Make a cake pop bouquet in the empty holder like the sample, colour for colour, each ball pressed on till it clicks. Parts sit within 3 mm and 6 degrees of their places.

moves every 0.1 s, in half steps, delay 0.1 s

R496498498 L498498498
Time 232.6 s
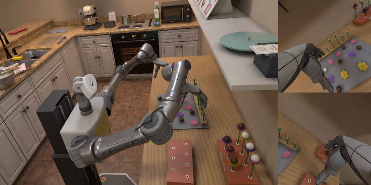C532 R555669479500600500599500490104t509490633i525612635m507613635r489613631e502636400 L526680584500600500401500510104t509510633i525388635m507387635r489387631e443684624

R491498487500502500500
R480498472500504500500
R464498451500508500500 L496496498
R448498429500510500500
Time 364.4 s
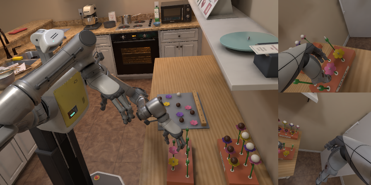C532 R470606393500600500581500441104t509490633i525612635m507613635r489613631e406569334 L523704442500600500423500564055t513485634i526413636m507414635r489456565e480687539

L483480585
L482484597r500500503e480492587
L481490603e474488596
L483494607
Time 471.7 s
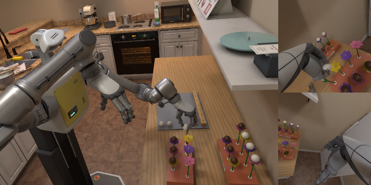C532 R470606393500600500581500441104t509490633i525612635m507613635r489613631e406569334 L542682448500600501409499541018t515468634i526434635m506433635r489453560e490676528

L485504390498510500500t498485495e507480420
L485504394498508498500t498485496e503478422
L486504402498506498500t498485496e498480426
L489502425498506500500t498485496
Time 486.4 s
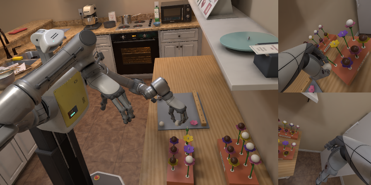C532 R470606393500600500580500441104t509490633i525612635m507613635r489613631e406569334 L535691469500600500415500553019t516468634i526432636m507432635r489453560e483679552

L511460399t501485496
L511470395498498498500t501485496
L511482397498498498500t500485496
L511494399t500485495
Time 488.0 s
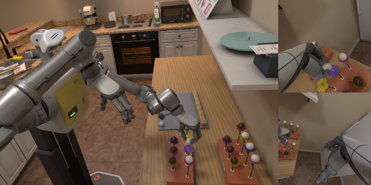C532 R470606392500600500581500441104t509490633i525612635m507613635r489613631e406569334 L541684429501600500413501550019t516468634i525433636m507432635r489453560e493672517

Lt500484496
Lt500484496
L498502502t500484495
L498512500t500484495
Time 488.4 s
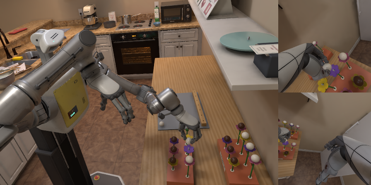C532 R470606393500600500581500441104t509490633i525612635m507613635r489613631e406569334 L541684429501600500413501550019t516468634i525433636m507432635r489453560e493672517

L496520496t500484495
L496524496t500485495
L496524500t500485495e498504502
L498520502t500485495
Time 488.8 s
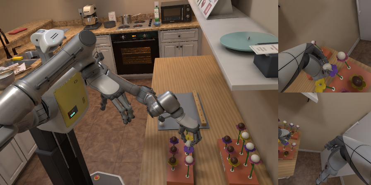C532 R470606393500600500581500441104t509490633i525612635m507613635r489613631e406569334 L541689428500600500413501550019t516468634i525433636m507432635r489453560e491674518

L498514502500500500500t500484496
L498506504t500485496m500505498
Lt500485496
Lt500484495
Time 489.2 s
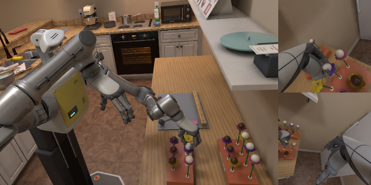C532 R470606393500600500581500441104t509490633i525612635m507613635r489613631e406569334 L541692428500600500413500550019t516468634i525433636m507432635r489453560e491675518

Lt499484495
L498500502t499484495
L495504508t499485495
L493508511t499485495
L493512511t499485496
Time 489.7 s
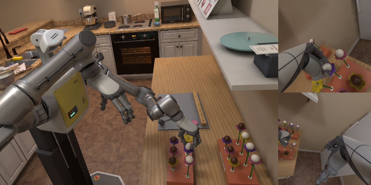C532 R470606392500600500581500441104t509490633i525612635m507613635r489613631e406569334 L540692428500600500413500550019t516468634i525433636m507432635r489453560e490676519

L495514508t499485496
L498518504t499485496
L498526504t499484496
L500532504t499484496
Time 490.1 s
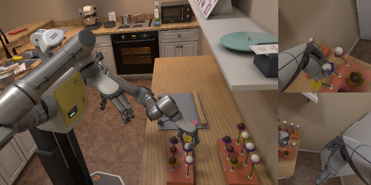C532 R469606393500600500581500441104t509490633i525612635m507613635r489613631e406569334 L539694429501600499413501550019t516468634i525433635m507432634r489453560e489677520

L500538504t501484495i499509497m499505498
L500536504t501483495
Lt501483495i499508498m500505499
L500522504t501483495
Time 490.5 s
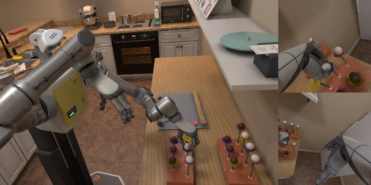C532 R469606393500600500581500441104t509490633i525612635m507613635r489613631e406569334 L539695429502600499413502550019t515468634i526434635m506433633r489453560e489677520

L499508506t501483496
L499496506t501484496
L498486504t501483496
L498476504t501483495
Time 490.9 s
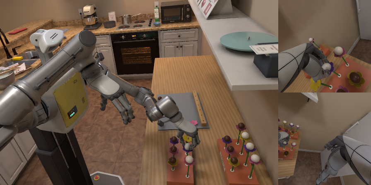C532 R470606392500600500581500441104t509490633i525612635m507613635r489613631e406569334 L540694429500600500413501550019t515468634i526433635m507432634r489453560e490677520

L496470504t501483495
L496478504t501483495
Lt501483495
Lt502483495
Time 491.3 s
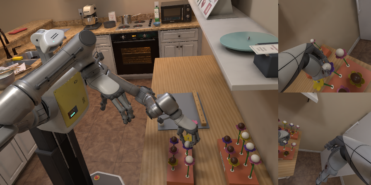C532 R469606393500600500581500441104t509490633i525612635m507613635r489613631e406569334 L539690429501600500413501550020t515468634i526433635m507432635r489453560e491675519

Lt502483495
Lt502483495
Lt502483495
L498498502502500502500t501485496i498508498m500505498
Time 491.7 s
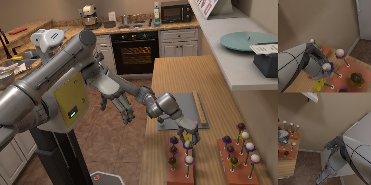C532 R470606393500600500581500441104t509490633i525612635m507613635r489613631e406569334 L540690429501600500413501550020t515468634i526433635m507432635r489453560e491675519

L500504498504500502500t501488497i498507498m500504498
L503512494506500505500t501491498i499506499m500503499
L503514492506500505500t501492498i499505499m500502499
L503512492504500502500t501493498
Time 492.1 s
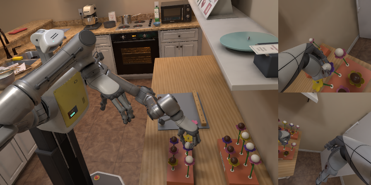C532 R470606393500600500581500441104t509490633i525612635m507613635r489613631e406569334 L540692428498600503413496550021t515469634i526432636m507431635r489453560e491674517

L500506496i499504498r500501501
Lt501494499i499504499
Lm500501500r500501502
Lt501494499r500501502
Lt501496499i499503499
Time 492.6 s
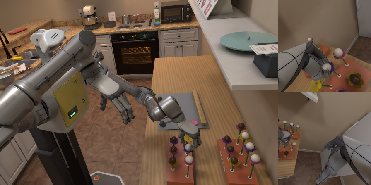C532 R470606393500600500581500441104t509490633i525612635m507613635r489613631e406569334 L540693427497600504413496550022t515470635i526432636m507431635r489455563e491674516

L500500502t500499500i500501500m500501500r500500499
L500502502t500501500i500500499m500500499
Li500499500
Li500499500m500499500
Lt500500499i500498500m500498500
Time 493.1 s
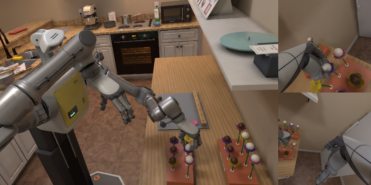C532 R470606393500600500581500441104t509490633i525612635m507613635r489613631e406569334 L540694427497600504413496550026t515472635i527430636m507429635r489454561e491674516

L498496502t500503500i500497500m500496500
L498480502t499506499i499491499m500492500r500501503
L500464504t499508500i499490500m500490501r500501506
L503460514500502500500t499505500m500494501r500502507
L506466527500506500500t500502500i500497500r500501506
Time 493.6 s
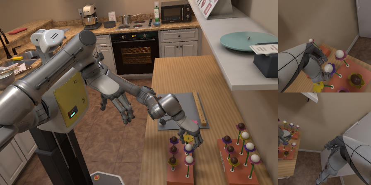C532 R470606392500600500581500441104t509490633i525612635m507613635r489613631e406569334 L541688428497600504414496550043t514479634i526420636m507420635r489456567e492672516

L514474551500512500500
L521480576500518500500r500500502e512488571
L528488595498522500500e506490589
L531494601498524502500r500500501e500492594
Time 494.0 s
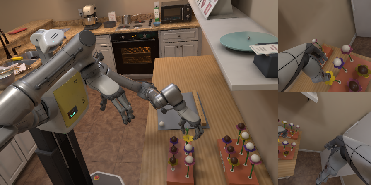C532 R470606393500600500581500441104t509490633i525612635m507613635r489613631e406569334 L545684443498600504420496560043t514479634i526420635m507420636r489457571e494670530

L531498603498526502500e496490594
L531502607498526500500
L531508607498528500500
L531516605498530500500
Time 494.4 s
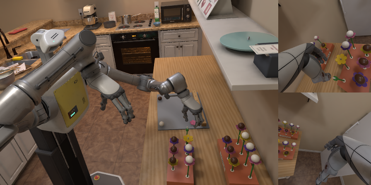C532 R470606393500600500581500441104t509490633i525612635m507613635r489613631e406569334 L552685465499600503434497575043t514479634i526420635m507420636r489456571e492668551

L531528603498530500500
L529538599500530500500
L528550593500530500500
L526558589498530500500
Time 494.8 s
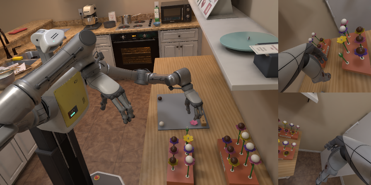C532 R470606393500600500581500441104t509490633i525612635m507613635r489613631e406569334 L558693486500600502453498588043t514479634i526420635m507420636r489456571e487665566

L525566582498530500500
L523570578498528500500
L522574574500526500500
L521576576500526500500
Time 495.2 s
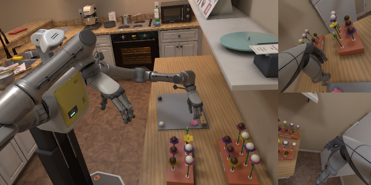C532 R470606393500600500581500441104t509490633i525612635m507613635r489613631e406569334 L564709504500600500473499596043t514479634i526420635m507420636r489456571e484665571

L520574572500524498500
L518568566500520498500
L514552551500516498500
L507532533500510500500
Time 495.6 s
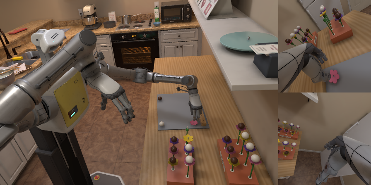C532 R470606393500600500581500441104t509490633i525612635m507613635r489613631e406569334 L568724518500600499488501599043t514479634i526420635m507420636r489456571e485666568

L503514516
L499502506502502498500
hold
hold
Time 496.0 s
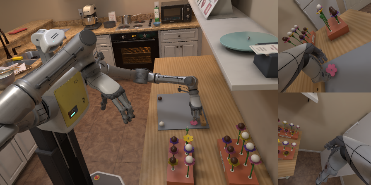C532 R470606393500600500581500441104t509490633i525612635m507613635r489613631e406569334 L569726520500600500491500600043t514479634i526420635m507420636r489456571e486666567

hold
hold
L498498498
L498496496
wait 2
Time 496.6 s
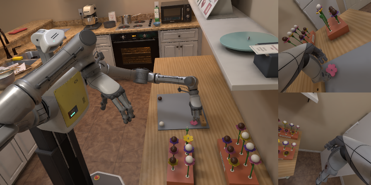C532 R470606393500600500581500441104t509490633i525612635m507613635r489613631e406569334 L569726520500600500491500600043t514479634i526420635m507420636r489456571e486666567

L496498500
hold
Lt499503500i500497500m500496500
Lt499507500i500493500m500493500
Lt499507500i500493500m500493500
hold
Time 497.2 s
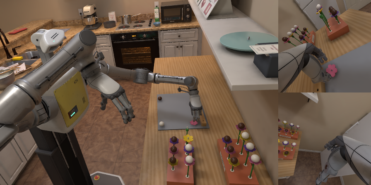C532 R470606393500600500581500441104t509490633i525612635m507613635r489613631e406569334 L569726520500600500491500600052t513483634i526415635m507415636r489456571e486666567

hold
hold
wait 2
L498512500
L498528500
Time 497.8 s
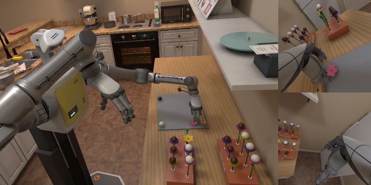C532 R470606393500600500581500441104t509490633i525612635m507613635r489613631e406569334 L569726520500600500491500600058t513486634i526412635m507412636r489456571e486666567

L496536498
L496538498
L498534500
L498526500
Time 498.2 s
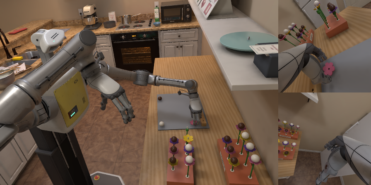C532 R470606393500600500581500441104t509490633i525612635m507613635r489613631e406569334 L569733520500600500491500600058t513486634i526412635m507412636r489456571e486668564

L496514500
L496504500
hold
hold
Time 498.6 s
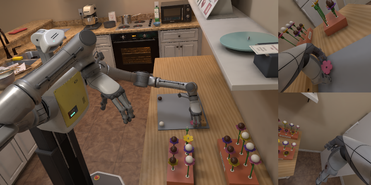C532 R470606393500600500581500441104t509490633i525612635m507613635r489613631e406569334 L569737520501600500491500600058t513486634i526412635m507412635r489456571e486670562

Lt500497500i500502500m500502500
Lt501494500i500505500m500505500
hold
Lt501495500i500505500m500505500
Lt501496500i500505500m500505500
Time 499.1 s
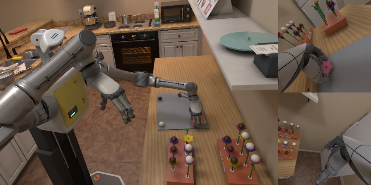C532 R470606393500600500581500441104t509490633i525612635m507613635r489613631e406569334 L569737520501600500491500600049t513482634i526416635m507417635r489456571e486670562

Lt501496500i500505500m500505500
Lt500501500i500505500m500505500
Lt500497500i499501500m500501500
Lt500493499i499502499m500501499r500500497
Lt501492499
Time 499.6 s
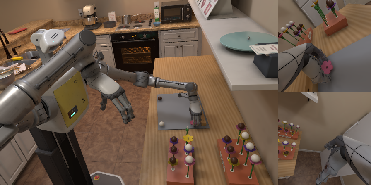C532 R470606393500600500581500441104t509490633i525612635m507613635r489613631e406569334 L569737519501600500491500600046t513483634i526419635m506420635r489456571e486670562

Lt501492499m500502499r500500497
Lt500493499i500503500r500500497
hold
L496496500t500493499m500503500r500499497
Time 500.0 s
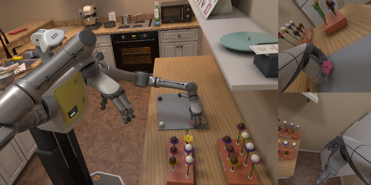C532 R470606393500600500581500441104t509490633i525612635m507613635r489613631e406569334 L569737520500600500491500600045t513481634i526419635m506420635r489456566e486669562

L496482500500496500500
L496460498500492500500
L495440494500486500500
L493428489500480500500
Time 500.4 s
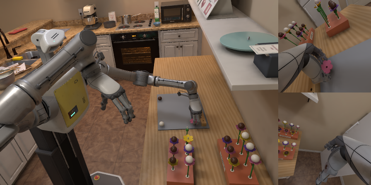C532 R470606393500600500581500441104t509490633i525612635m507613635r489613631e406569334 L568730519500600500485500599045t513481634i526419635m506420636r489455565e484669567

L488424479498476500500
L483424466498474500500
L478428454500472500500
L473430441500472500500t500494500r500499499
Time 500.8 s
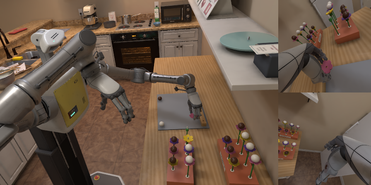C532 R470606393500600500581500441104t509490633i525612635m507613635r489613631e406569334 L566714512501600500466500594045t513481634i526419635m506420636r489455565e480667574

L466436429498470500500
L463442418498470500500
L459446412500470502500
L458448410500470502500t500494499
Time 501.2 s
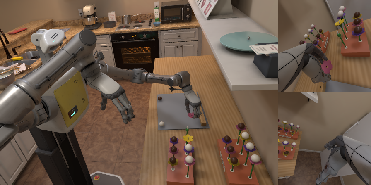C532 R470606393500600500581500441104t509490633i525612635m507613635r489613631e406569334 L558701495500600500446500584045t513481634i526419635m506420636r489454564e480669572

L458450408500470500500
L460450408498472500500
L459452412498476500500t500494499
L461454418500478500500t500494499
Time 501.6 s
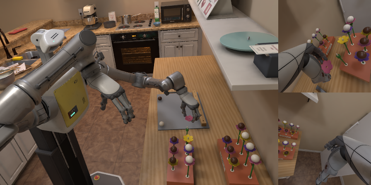C532 R470606393500600500581500441104t509490633i525612635m507613635r489613631e406569334 L550691476501600500429501571045t513481634i526419635m506420636r489454564e485672561

L470464435500484500500t500494499
L480476456500488500500t500494499
L488488479t500494500
Lt500494500
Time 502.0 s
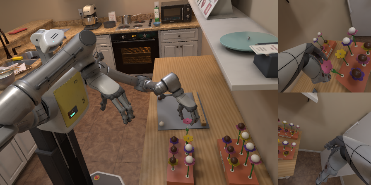C532 R470606393500600500581500441104t509490633i525612635m507613635r489613631e406569334 L546686465501600500423500563045t513481634i526419635m506420636r489454564e488673552

L498498502t500494500
Lt500494499
Lt500494499
Lt500494499
